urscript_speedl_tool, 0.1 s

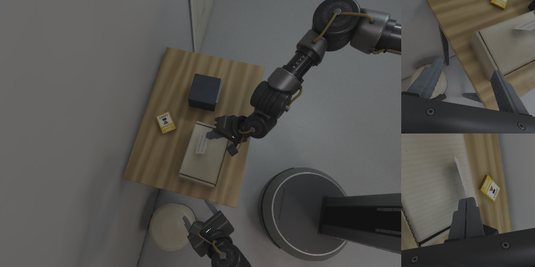R 15 806 232, -67 75 3, -72 -66 22, 0. L -28 758 -19, -40 75 53, 80 0 60, 70. Base. Camera 953, -2 96 28, 100 2 0

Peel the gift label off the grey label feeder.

speedl(in_tool([0.051, -0.012, 0.024, 0.07, -0.05, 0.08]), a=5) # right
rq_move(255) # right
speedl(in_tool([0.000, 0.000, 0.000, 0.00, 0.00, 0.00]), a=5) # left
rq_move(93) # left
set_base([0.000, 0.000, 0.00])
